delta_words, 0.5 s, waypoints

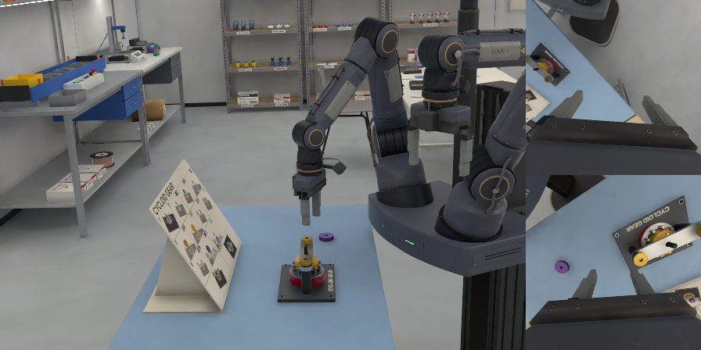R 97 637 1682, 0 100 0, -45 0 -89, 61. L 333 393 1299, 0 100 0, 65 0 -76, 110. Base. Camera 775, -1 29 96, 100 5 0

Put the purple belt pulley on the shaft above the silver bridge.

R right 36 down 31 away 117 ccw 28 open 4 L away 1 tipaway 0
